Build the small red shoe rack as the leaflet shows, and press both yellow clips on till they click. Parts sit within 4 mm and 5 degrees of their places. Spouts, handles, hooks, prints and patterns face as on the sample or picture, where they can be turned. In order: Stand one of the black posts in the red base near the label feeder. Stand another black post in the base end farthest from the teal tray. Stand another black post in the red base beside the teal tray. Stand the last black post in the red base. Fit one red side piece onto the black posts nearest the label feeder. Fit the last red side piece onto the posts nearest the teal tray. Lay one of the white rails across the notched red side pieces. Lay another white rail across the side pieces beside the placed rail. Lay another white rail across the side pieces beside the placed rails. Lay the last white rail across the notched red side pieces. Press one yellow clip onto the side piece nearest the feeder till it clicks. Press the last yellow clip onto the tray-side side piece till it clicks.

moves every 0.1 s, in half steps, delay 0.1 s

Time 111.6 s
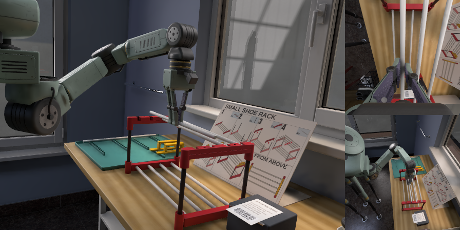C510 R502536462501600498588500547009e435495522

hold
hold
R497510501
R497518501502500501500
R498520503
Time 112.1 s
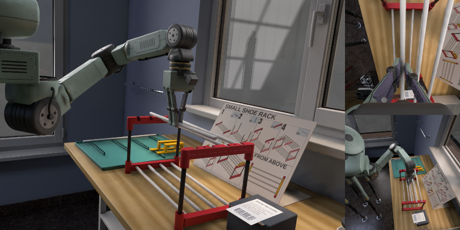C510 R501538463501600498588500547009e435496522

R497516505
R498516503502500501500
R499518502503500502500
R500512500503500502500
R500504500
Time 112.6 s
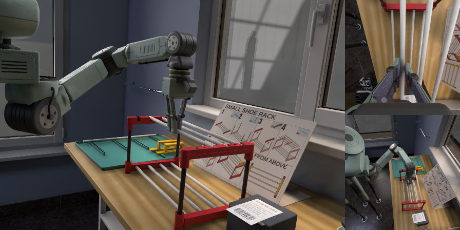C510 R501543463500600500588500547009e435497523

hold
hold
R500500500500500500514
hold
hold
hold
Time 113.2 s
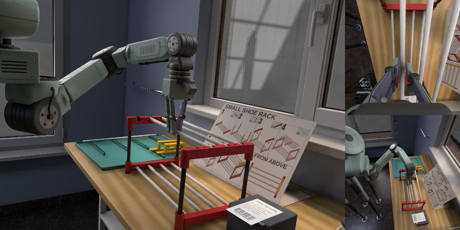C510 R501543463500600500588500547015e435497523

hold
hold
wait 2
R500476500500500500496
R499454506500498500500
R485448533501488498500
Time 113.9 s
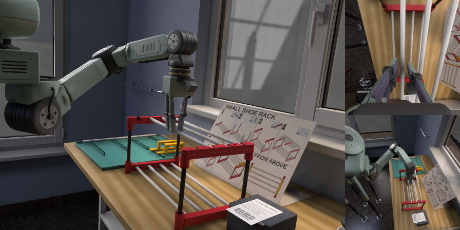C510 R501540463500600500588500547021e435496523

R470454566503478499500
R460470590503470499500
R457486598503466499500
R454494603504466500500
R454496603504466500500
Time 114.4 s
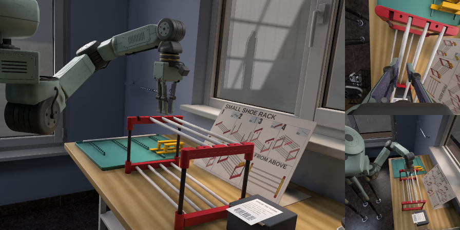C510 R492531483501600502574498567020e419494527

R453502605504464500500
R453510605504464500500
R454520603504464500500
R456528600503464499500
R458536596503464499500
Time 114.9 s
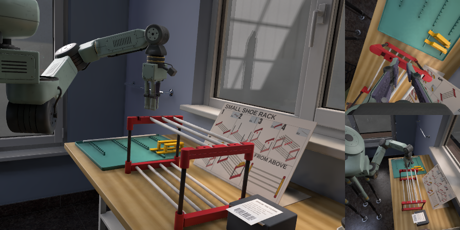C510 R479534511500600505549496587020e398497531

R458542596504464500500
R459542595504466500500
R457544598505464499500
R457544595505464499500
R457544595504464500500
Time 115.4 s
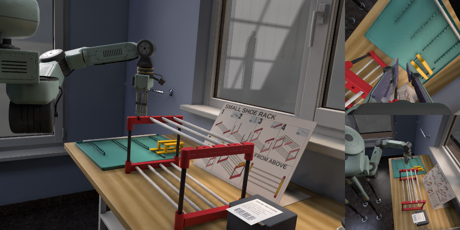C510 R467545537498600508517493598020e382503532

R458542594504466500500
R458544596505464499500
R459542592504466498500
R459542592503466499500
R459542595504466500500
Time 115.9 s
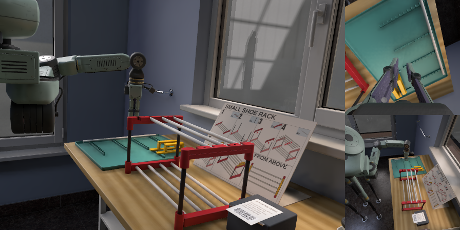C510 R455557562496599509485490598020e373509532

R459542595505466499500
R458542596505464499500
R459544595505464499500
R464548588505468499500
R468554576504472500500
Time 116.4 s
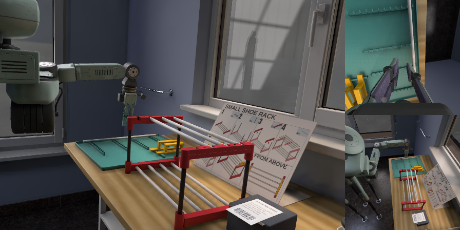C510 R444568587493599511454487588020e371515534

R481554547503482499500
R495550520503492499500
R500530504
hold
hold
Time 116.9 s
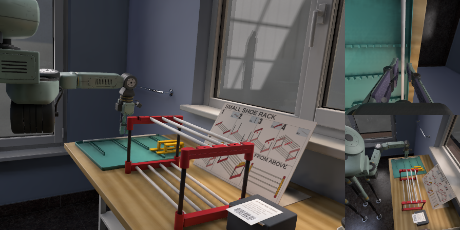C510 R440580596492599511444486582020e372522535

hold
hold
R498518503
R499536506
R498542508
R499536506
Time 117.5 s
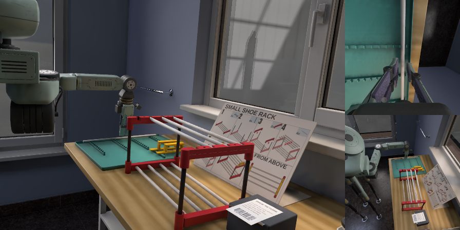C510 R439583597492599512444486582020e372523536

R497520501
hold
R500500500
R500500500500500500480
hold
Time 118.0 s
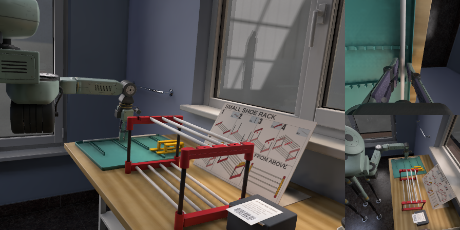C510 R439588597492599512444486582020e372526536

R500500500
hold
hold
hold
hold
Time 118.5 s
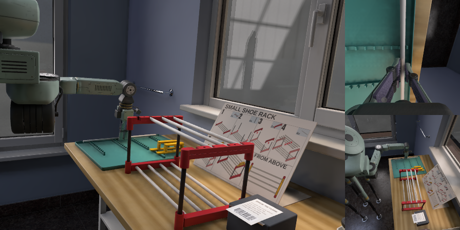C510 R439588597492599512444486582010e372526536

hold
hold
hold
R502478497
R505452491500502500500
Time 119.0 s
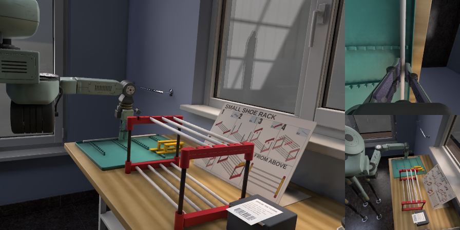C510 R439588597492599512444486582009e372526536

R515430474500508500500
R525424454498516499500
R535426437497524501500e501468494
R543434425495530501500
R546440420495532501500
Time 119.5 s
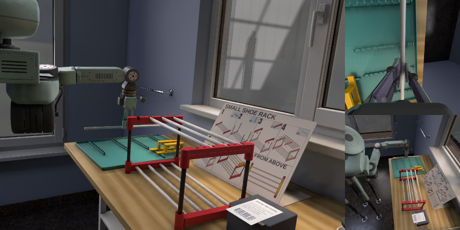C510 R444571588494599512454486588009e371518534

R546438420496532500500
R546440420496532500500
R544440419496532500500
R547438418497532501500
R546438420497532501500
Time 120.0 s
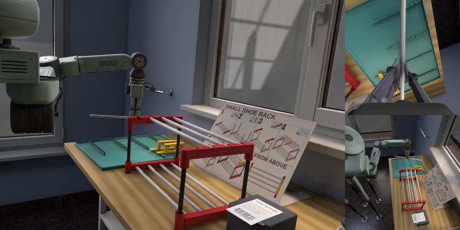C510 R458554565497599510485489598009e374510533

R545440422496532500500
R543442421495530501500
R544442419496530500500
R544444415496532500500
R540454410496534500500
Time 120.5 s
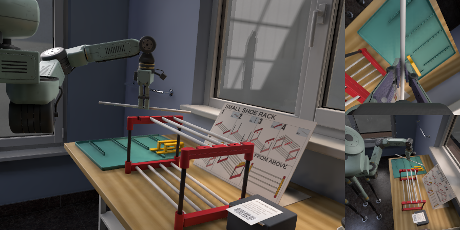C510 R470538543499600508514492599009e383502532

R535464402497534501500
R530476399497534501500
R527486397496534500500
R524496393495534501500
R522502394495532501500
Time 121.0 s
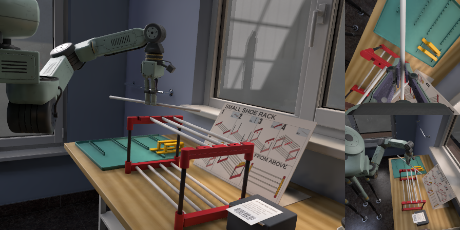C510 R479531517501600505544495590009e393497531

R521502391496532500500
R518502392496532500500
R518504392496532500500
R520504393496532500500
R521504391496532500500
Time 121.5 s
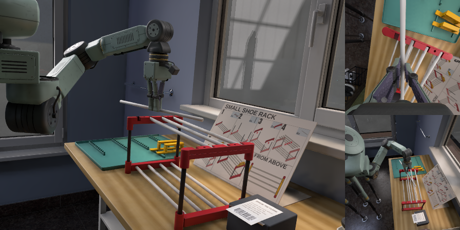C510 R484531491501600502567497574009e407495530

R521502396497532501500
R519502395497532501500e587508480
R518504401496530500500e592524483
R514514427496522500500e568524487
R510522457497512501500
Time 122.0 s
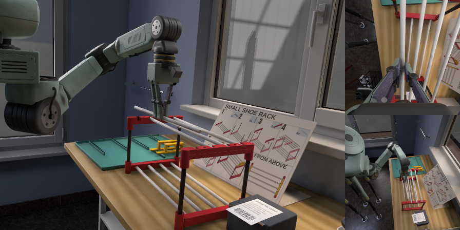C510 R490532463501600499585499552009e428495525

R503516483
R500506496498502499500
hold
hold
hold
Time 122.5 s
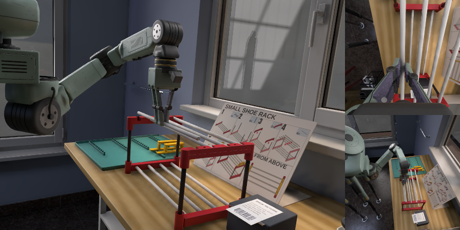C510 R491536457501600498588500547009e433497524

R499508502
R499518502
R500520504
R499516506502498501500
R497516505503498502500
R499518502503500502500
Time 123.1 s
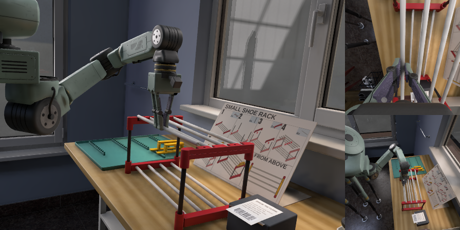C510 R491540458501600498588500547009e433499525

R500512500503500502500
hold
hold
R500500500500500500514
hold
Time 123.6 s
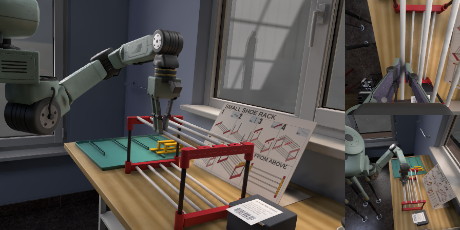C510 R490542458499600501588500547009e433499525

hold
hold
hold
hold
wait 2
R500478500
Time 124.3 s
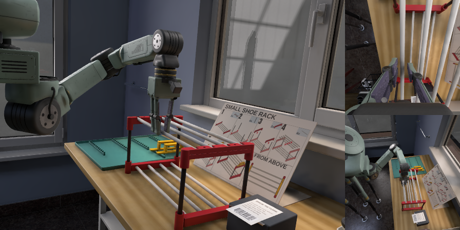C510 R490542458499600501588500547024e433499525

R500456504500502500505
R498452531501512498500
R494460560501524498500
R493478585503532499500
R493494594503536499500e452524529
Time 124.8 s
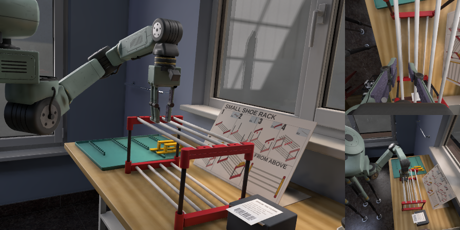C510 R490533464500600501592499539029e430499526

R492504598504536500500e440514527
R492504598504536500500e434504521
R493504596504538500500e439506517
R493504596503538499500e438504514
R491504597504538498500e442504512
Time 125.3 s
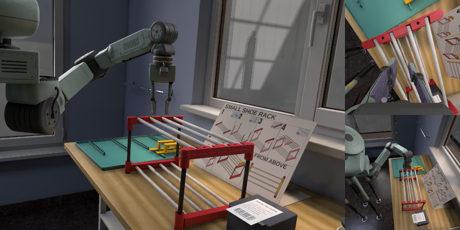C510 R488533490502600503600498507029e415503533

R491504597505538499500e442498507
R493506594504538500500e453500504
R497508594503538499500e462508505
R499514591503538499500e466504503
R504522586505538499500e475510503
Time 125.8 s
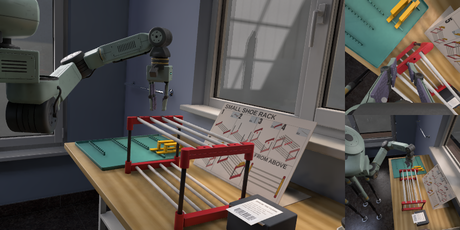C510 R485534516504600504596498472029e401504535

R508532584505538499500e488526509
R514542578504536498500e496534511
R520552580504538498500e494516506
R521556573504538498500e500512504
R522558572505538499500e508530510
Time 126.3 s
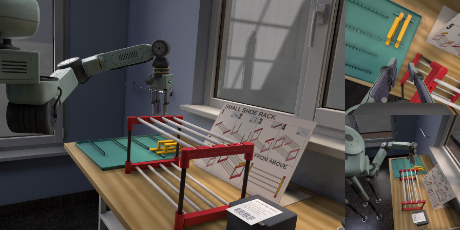C510 R488544538507600505581498441029e397510537

R524562573503538499500e516544512
R526564574504538498500
R526562569504536498500
R523564563504534498500
R519568554503530499500
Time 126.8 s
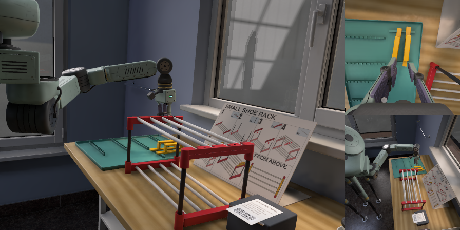C510 R493560558510599505556499417029e401519539

R513562533503518499500
R506550513
R504528500503502499500
hold
hold
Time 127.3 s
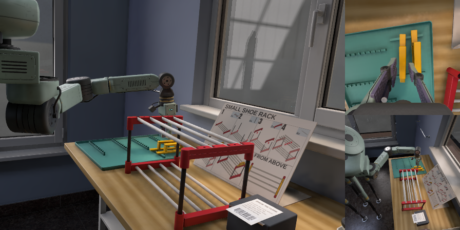C510 R496574566510599505543500410029e403527540

hold
hold
R500516500
R500530500498500499500
R498538499
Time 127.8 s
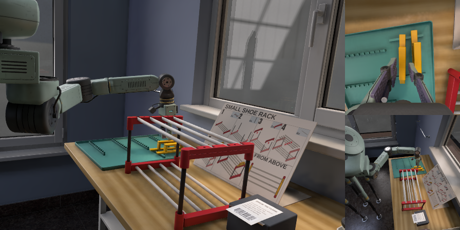C510 R496575566510599506543500410029e403527540

R498536499
R500534500
R500532500
R500520500
hold
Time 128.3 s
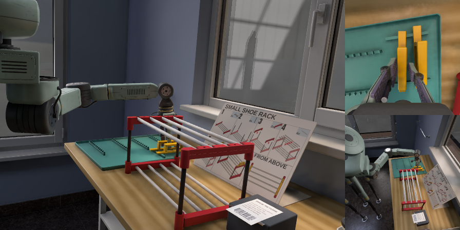C510 R496585566511599505543500410029e402532541

hold
R500500500501500498471
hold
R500500500500500500500
hold
hold
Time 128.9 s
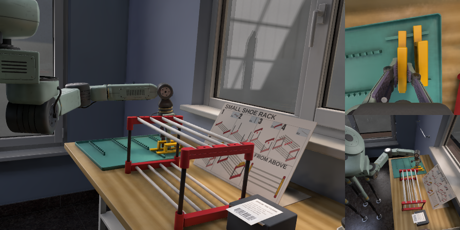C510 R496586566512599505543500410018e402533541

hold
hold
hold
hold
hold
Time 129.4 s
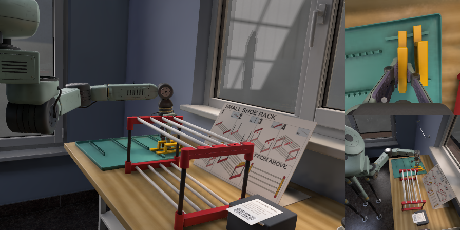C510 R496586566511599505543500410017e402533541

R500478500
R499452497
R500428481
R498414464
R497414447
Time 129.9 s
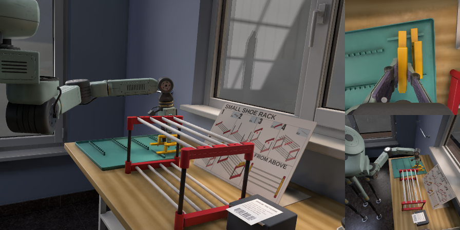C510 R496577564511599505543500410017e402528540

R498416433
R498420426499498502500
R498422426
R498422426
R499418425
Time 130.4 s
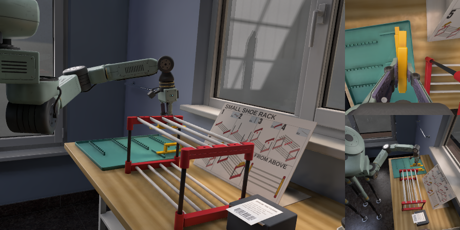C510 R495554547511599506544500410017e401516538

R498420426
R498422426
R500426423
R504432419
R510444410499498502500
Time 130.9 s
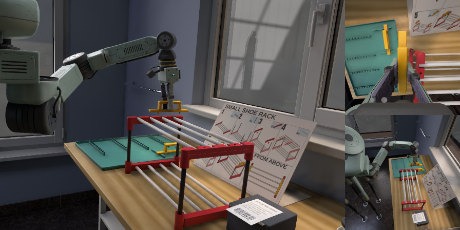C510 R495533527511599505544500410017e404504534

R517460403
R524478398
R530492396
R533504398
R536508398
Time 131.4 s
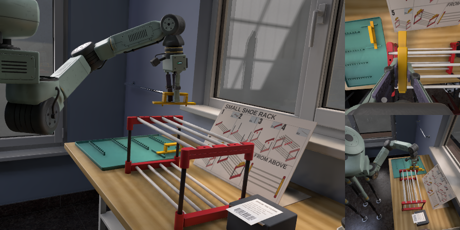C510 R500524501510599505545500411017e415494528

R536510398498498499500e573504479
R536510398e578508475
R534510397
R534510397e578502460
R534508397e584514457
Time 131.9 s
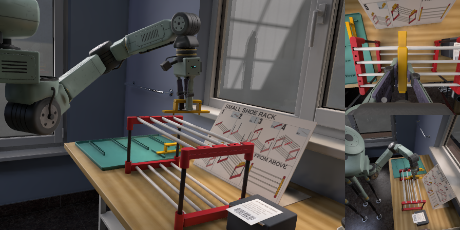C510 R510527474510599505546500411017e434493521

R536510398e579508450
R536510398
R533508398500498500500
R532510400
R532510405e566518437
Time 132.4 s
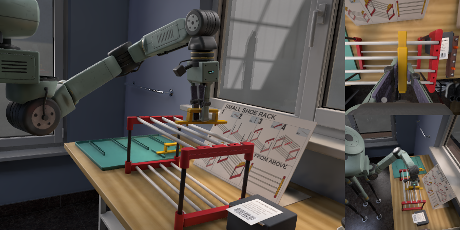C510 R520529447509599505546500411017e455493506

R525506427e555526451
R519506446498500499500
R509502473
hold
hold
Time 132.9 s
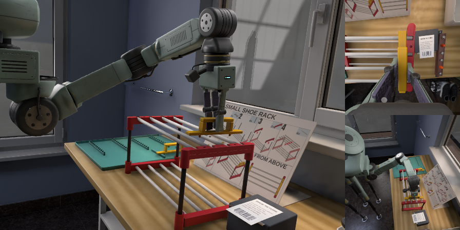C510 R526531429509599505547500412017e467496494

hold
hold
R508506486
R514514473
R513518471
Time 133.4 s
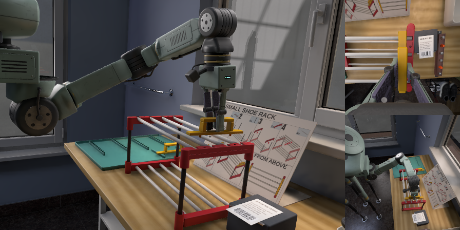C510 R527531428510599505547500412017e467496493

R510518480
R505520491
R502520497
R500512500
hold
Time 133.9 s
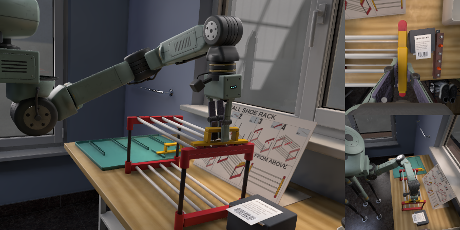C510 R529536424510599505547500411017e470498490

hold
hold
R500514500
R501526503
R502538504
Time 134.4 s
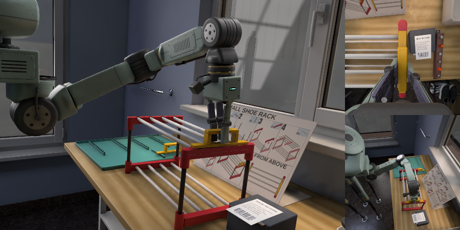C510 R529537424510599505547500412017e470498491

R504548505
R505550503
hold
R507506500500500500500
hold
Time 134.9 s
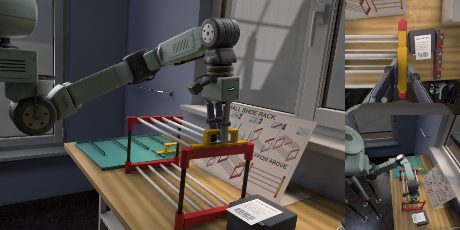C510 R528537424512599505547499412017e470499491

R504506500
hold
hold
hold
R499506502499500502500
R496508502498500503519
